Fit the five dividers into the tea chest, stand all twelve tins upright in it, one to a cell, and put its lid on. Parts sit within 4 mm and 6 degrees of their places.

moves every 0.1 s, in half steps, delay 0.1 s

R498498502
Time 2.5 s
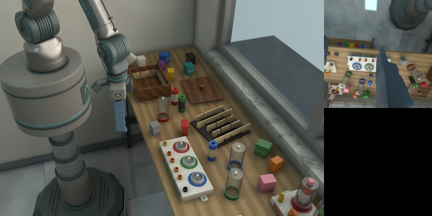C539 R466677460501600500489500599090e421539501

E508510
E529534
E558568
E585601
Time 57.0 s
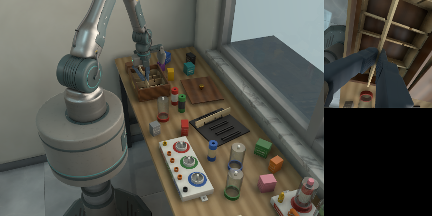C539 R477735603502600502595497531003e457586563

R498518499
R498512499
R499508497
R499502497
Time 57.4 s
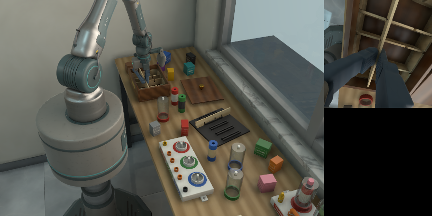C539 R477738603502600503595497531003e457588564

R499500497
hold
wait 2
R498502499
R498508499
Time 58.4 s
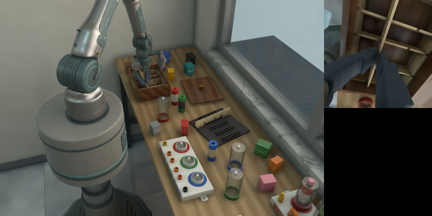C539 R477741603502600503595497531003e458590566

R498506499
R498510499
R499510497
R499512497503500499500
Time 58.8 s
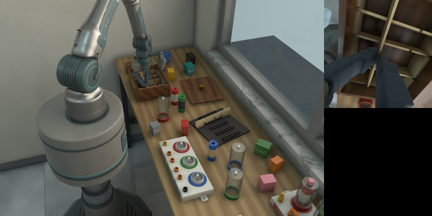C539 R476743603502600501595498531003e458592567

R499510497
R499508497502500501510
R499504497502500501504
hold
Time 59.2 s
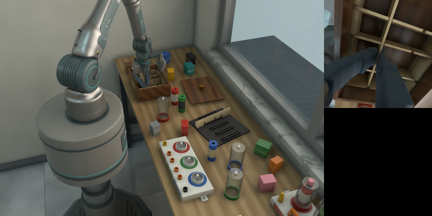C539 R477745603502600502595497531008e459593568

hold
hold
R499496497
hold
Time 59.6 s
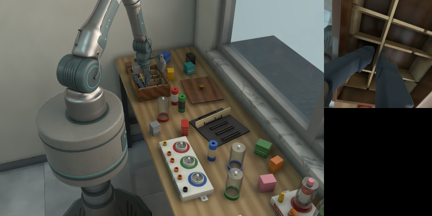C539 R477746603502600503595497531010e459594569

hold
hold
hold
R501466498
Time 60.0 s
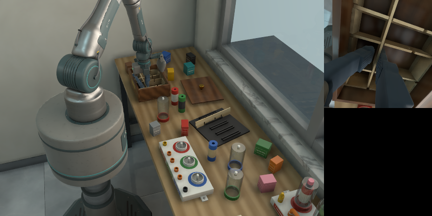C539 R477746603502600502595497531010e459593569

R500430500
R500392500499500502500
R504382493497496503500
R532400472495478503500
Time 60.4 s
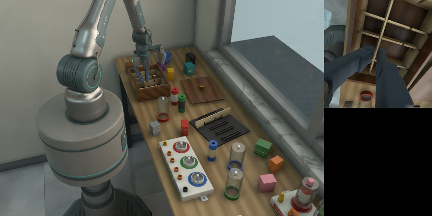C539 R477731603502600502595498531010e456585562

R560436444495458503500
R585470423497444503500
R595488415499436502500
R597496412500434500500
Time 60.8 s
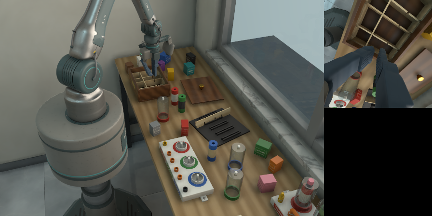C539 R490720592500600500582500558010e459576549

R598498411498432499500
R599498412499432499500
R600498413499432498500
R599498413499432498500
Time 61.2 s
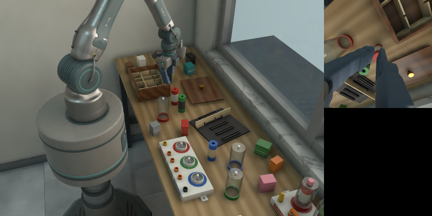C539 R510720574499600500547500588010e470576540

R598498413499432498500
R599500411500434500500
R599498411500434500500
R599498412498432498500
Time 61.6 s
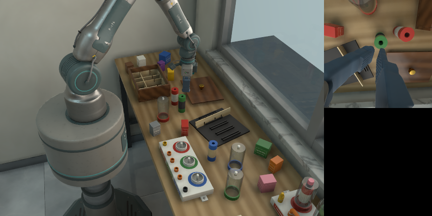C539 R530720557499600501502499600010e480578530

R597502411498432498500
R594516417498436498500
R583532426500444500500
R554548453500464500500
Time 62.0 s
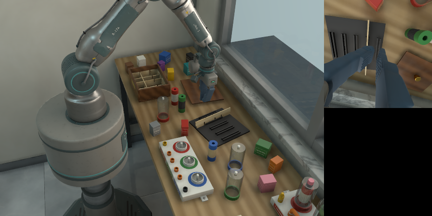C539 R551723538499600500454499589010e494585519

R523552478499484497500
R502536497
hold
R500500500500500500500
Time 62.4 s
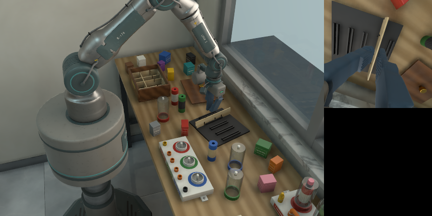C539 R554730536500600500447500585010e499589519

hold
R501498498500500500500
R496510502
R493534507
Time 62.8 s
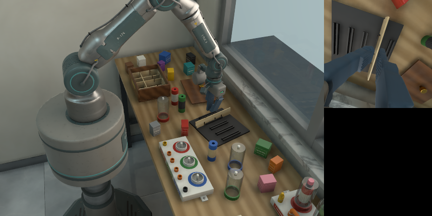C539 R554730536500600500447500585010e499590519

R492554509
R497558505
R500548500
R500540496
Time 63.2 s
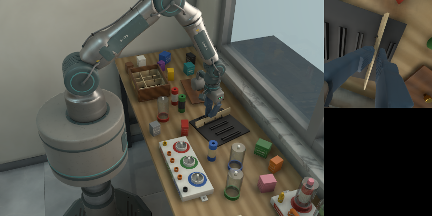C539 R554742537500600500447500585010e504598522

R500526496
hold
hold
hold
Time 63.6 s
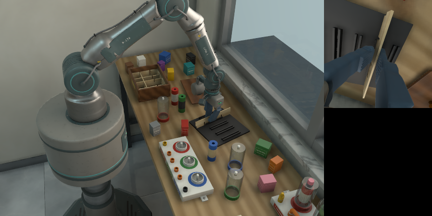C539 R554746537500600500447500585010e506600522

R498498499500500500490
R498498499
hold
hold
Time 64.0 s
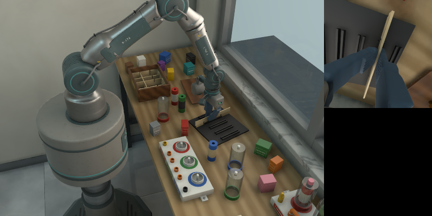C539 R554746537500600500447500585003e506600522

hold
hold
R498472499
R498444499
R498410499
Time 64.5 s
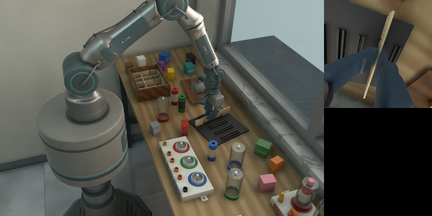C539 R554743537500600500447500585003e505599522

R496394502500498500500
R486390515500492500500
R470400529500484500500
R451432550499472502500
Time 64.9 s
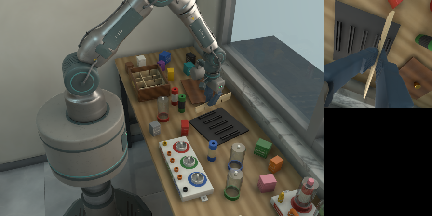C539 R552723539501600500444500583003e496586519

R440466563499464502500
R432490571500460500500
R431498572501460501500
R430498571501460501500
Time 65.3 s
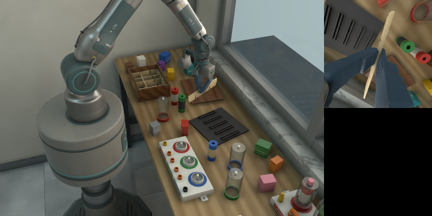C539 R538716553501600499423501564003e484579526

R432498571501460502500
R432498572503460500500
R431498571503462501500
R431498571501462502500
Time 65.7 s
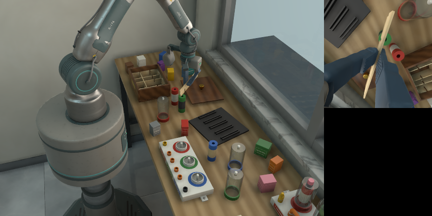C539 R527716567501600500410501543003e479577532

R431496571501460502500
R433496572503460501500
R431496570502460499500
R431498570502460500500
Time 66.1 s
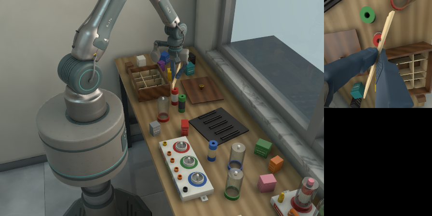C539 R513716581501600500401501517003e472577540

R432498572502460500500
R433498573502462502500
R432500570502462502500
R433514568502462502500
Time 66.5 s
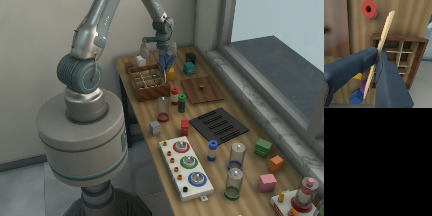C539 R498717598501600501401501486003e463578549

R439530560502466500500
R459546541500476500500
R481550518
R495534503
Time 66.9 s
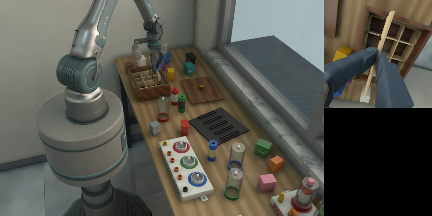C539 R489725607501600500405501469003e461584558

R499512497502500501500
hold
hold
hold
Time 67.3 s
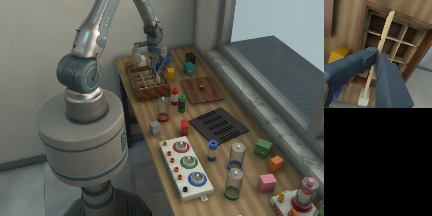C539 R489727607500600501405501469003e461585559

R499504496492500499500
R499510496485500501500
R499514497487500500500
R498514499
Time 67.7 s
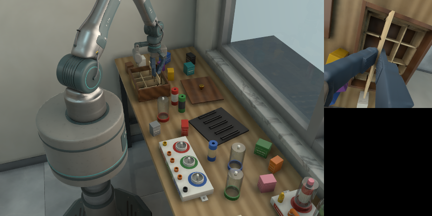C539 R489729607500600494405498469003e462588562

R496508499
R496504501
R497506501508500502500
R497510501511500504500
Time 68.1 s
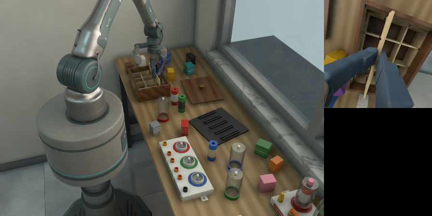C539 R489731607500600495405498469003e462589563

R500512500510500503500
R499510497
R499514497
R499518497
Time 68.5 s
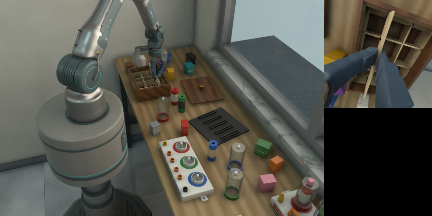C539 R489734608498600499405498469003e464590563

R499520497
R499516497
R499512497
R499508497
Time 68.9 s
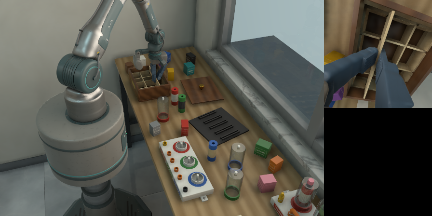C539 R489738608498600499405498469003e465592565

R499504497
hold
hold
R498498499
R498496499
